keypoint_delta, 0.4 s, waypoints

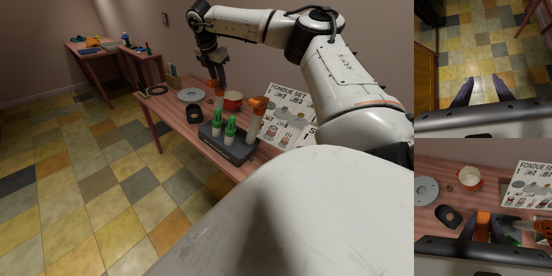R 59 270 610, 31 90 29, 69 0 -73, 35. L -527 219 -4, -29 91 31, 73 0 68, 55. Base. Head -42 45. Camera 546, 0 71 71, 100 0 0

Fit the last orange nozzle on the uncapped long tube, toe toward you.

R500501500487499515514499486 L500500500 B500500500 E501500
